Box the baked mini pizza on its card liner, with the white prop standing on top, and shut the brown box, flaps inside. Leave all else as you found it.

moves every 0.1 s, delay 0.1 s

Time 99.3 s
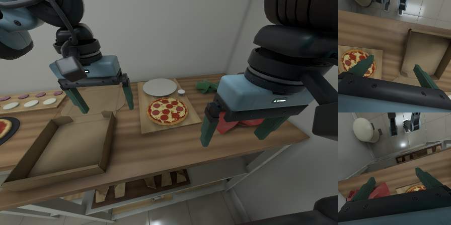C543 R531549286499600500401499487110e606509288 L457551312500600501401500488110e392508271

hold
B501502501
B505509505
B509517509
B513524513
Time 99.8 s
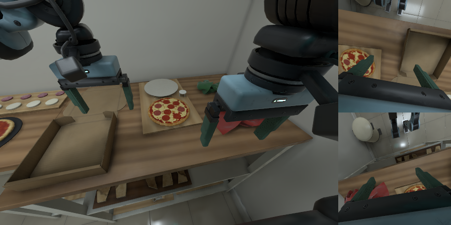C543 R531549286499600500401499487110e605509288 L457550312500600501401500488110e391508271

B516529515
B516530516
B515528515
B512523512
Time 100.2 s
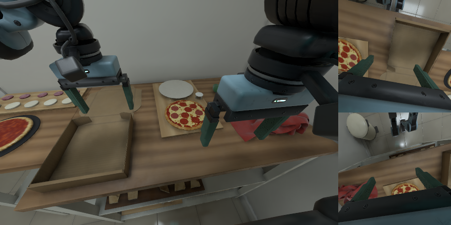C543 R531549286500600500401500487110e606509288 L457551312500600501401500488110e392508271

B509516508
B504508504
hold
hold
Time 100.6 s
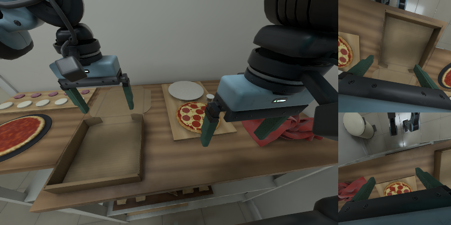C543 R531549286500600499401500487110e606509288 L457551312500600501401501488110e392508271

hold
hold
hold
hold
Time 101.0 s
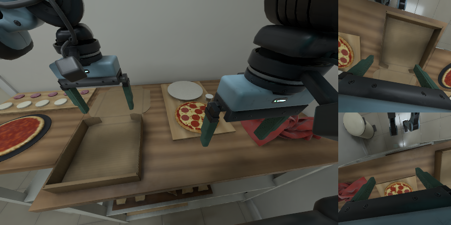C543 R531549286499600500401499487110e606509288 L457551312500600501401500488110e392508271

hold
R502502514501506503500 L506501506501495495500
R503503530503513506500 L512502513501489490500
R506505544504519509500 L519503521502483485500
R508506554505522510500e518515493 L524502526503479482500
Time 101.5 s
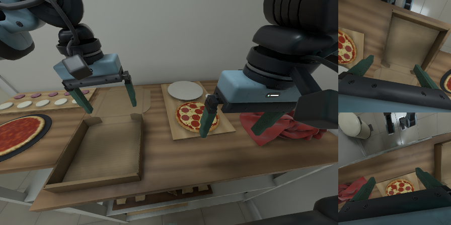C543 R532550295494600503400494500110e610514287 L461551316510599503403511477110e391511272

R510507559506524511500e516514493 L525502530505477481500
R510506560507524511500e514513494 L526502533507478481500
R511506560507524511500 L525502535509479482500
R511507560507523512500 L525502535510480484500
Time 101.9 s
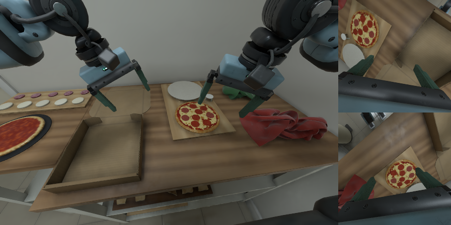C543 R537553320481597516409476534110e616520285 L472552330535592518423539449110e391516274

R511506560508522512500 L524502536511482485500
R512505560508522511500e502509501 L523502536514484486500e505504505
R512505561508522511500e499507503 L522503536516487486500e505505505
R511505560509522512500e497508505 L521501535517490486500
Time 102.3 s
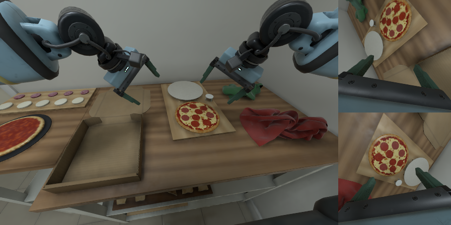C543 R542555346473590534430458558110e617524285 L482553345546577544449563442110e394518277

R512506560509522512500 L518501532518494487500
R513505559509520511500 L516500527518498489500
R510504549508517509500 L512500520515501492500
R507502536506512507500 L509500513511502494500
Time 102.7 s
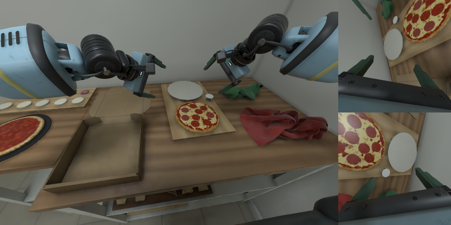C543 R548557369473582551456442569110e615528288 L489553357554557563465582455110e395523279

R504501519504507505500 L504500506506502497500
R501500506 L501500502
hold
hold
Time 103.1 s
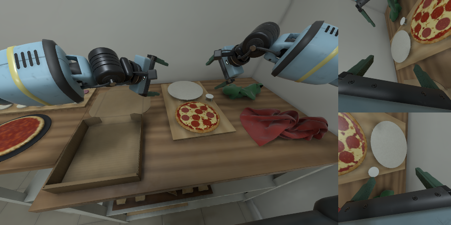C543 R550558379474576559469436570110e613530290 L491553361558547566469588464110e395527280

R496508506500500500460 L504510505500500500460
R494517513500500500460 L508519509500500500460
R492525518500500500460 L510526512500500500460
R492526520500500500460 L510528514500500500460
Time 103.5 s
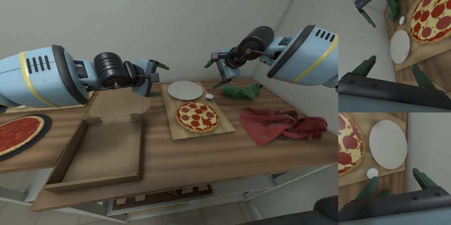C543 R549562382474576559469436570089e611531292 L493557363558547566469588464091e397529282

R491527520500500500460e483508513 L512530514500500500460
R492527519500500500460e484508511 L512530514500500500467e518516510
R494527517501500500460 L511528514e517513508
R495525515501500500469 L510522513e516513507
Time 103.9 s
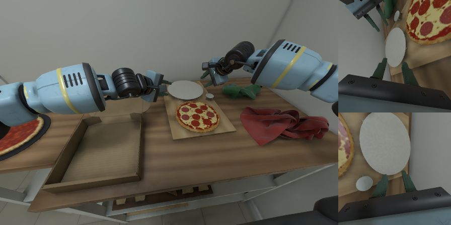C543 R545573390474577558469436570031e604535297 L498570369558548566469588464034e404537286

R497525511 L509522511e513514505
R498520507 L508517510e512510504
R500514503 L507514508e512508504
R500508501 L507511507e511506503
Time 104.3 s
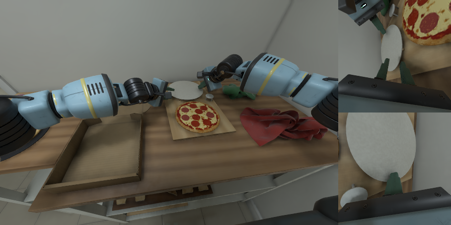C543 R544584395474576559469436570000e600540299 L502579374558547566469588464030e411542289

R500504500
L501502501
hold
hold
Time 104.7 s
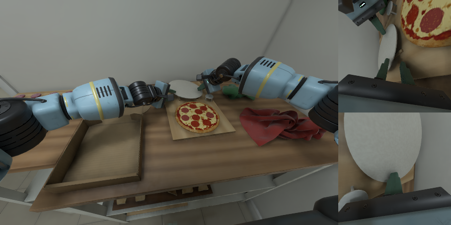C543 R544586396474576559469435569000e600541300 L504582376558547566469588465030e414544290

L505500507
L510500513
L512500513
L509500511
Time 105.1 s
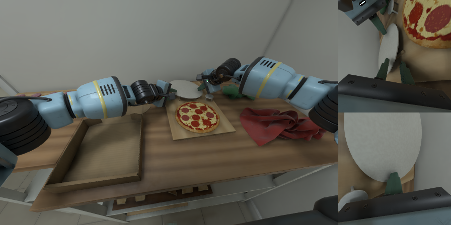C543 R544586396474576560469435569000e600541300 L506582379558547566469588465030e417544291

hold
R500500500 L501500502500500500470
R503489498 L499499500
R509476494 L499497499
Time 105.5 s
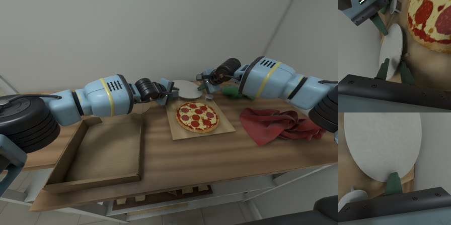C543 R544586396474576559469435570000e600541300 L508582381558547566469588464030e422543292

R524465486 L499492499503499498500
R538465478 L499488499505499496500
R537477474502498501500 L499481499506500494500
R528491473504496503500 L499472499507500493500
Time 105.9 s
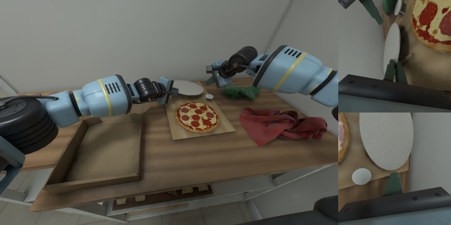C543 R556572388474576560469435569000e614536290 L508577381560540569474592470004e418546291

R523498472506496503500 L495469495506499495500
R521499472506496503500 L490467489504498496500
R519498472506496504500 L486465483504497497500
R518499474505496504500 L483468480504497497500e474499491
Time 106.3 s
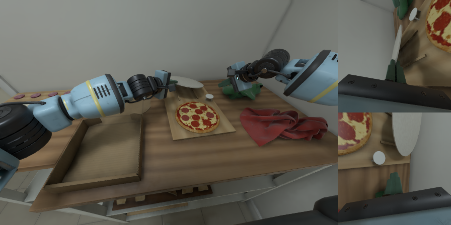C543 R566571376467569564468428561000e628539276 L505563378562528573482596478001e409548288

R516499477505496503500 L483471480504498496500
R513498481505496503500 L485475483504498497500
R507499489503497502500 L491486490503499498500
hold
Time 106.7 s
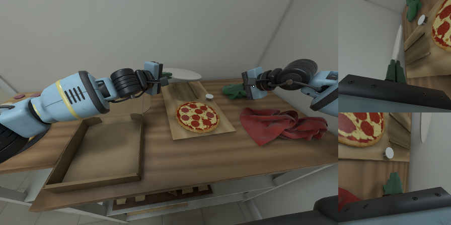C543 R572570366460562568468421553000e635541265 L499551370560521577487598483001e401548285

hold
R500501500500500500500
R500500499
hold
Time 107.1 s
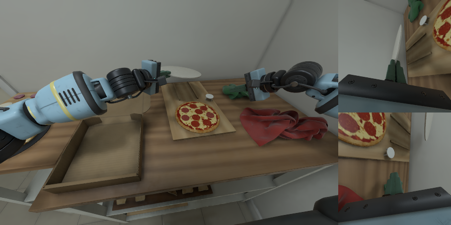C543 R572570366459562568468421553000e635541265 L498551370560521577487598484001e401548284

hold
B497503500
B493508500
B488515500
